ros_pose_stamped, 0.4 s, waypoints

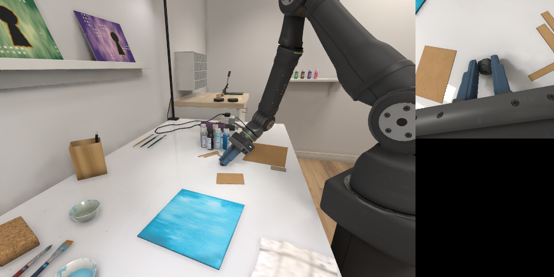R 150 -457 770, 73 -15 -67, -20 -98 0, 21. Camera 550 113 1116, -47 -81 -34, -86 50 -1
pose: {position: {x: 0.1498, y: -0.4572, z: 0.7701}, orientation: {x: 0.908, y: -0.094, z: 0.406, w: 0.040}}
gripper: {position: 0.0214}

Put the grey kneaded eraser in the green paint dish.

pose: {position: {x: 0.1941, y: -0.4526, z: 0.8160}, orientation: {x: 0.908, y: -0.092, z: 0.406, w: 0.040}}
gripper: {position: 0.0205}
